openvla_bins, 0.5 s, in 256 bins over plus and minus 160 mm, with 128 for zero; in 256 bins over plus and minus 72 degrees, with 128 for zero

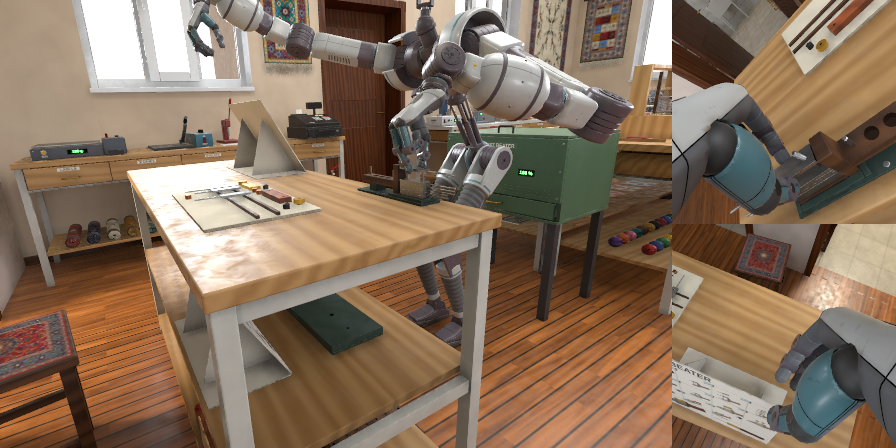R -474 -694 1472, 59 76 27, -71 64 -28, 30, tips 21 33 153, 30 83 154, 6 83 154. L 186 -139 878, 16 98 9, 83 -19 52, 8, tips 22 -38 153, 24 -77 155, 9 -56 79. Camera 1034, -4 -96 -29

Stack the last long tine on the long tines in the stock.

128 128 128 128 128 128 63 128 128 128 128 128 128 128 128 128 129 145 133 128 128 128 0 128 128 128 128 128 128 128 128 128
